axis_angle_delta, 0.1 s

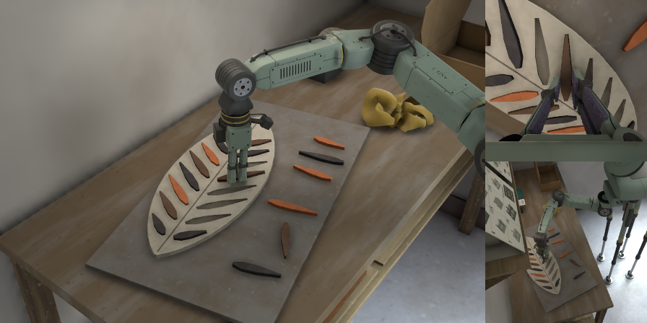R 739 243 42, 0 0 -100, -85 53 0, 18. Base. Camera -6 1050 917, 53 -59 -61, -74 -67 1

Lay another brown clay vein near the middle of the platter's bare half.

position: 0.0 0.0 0.0; gripper: 2.9
base: 0.0 0.0 0.0
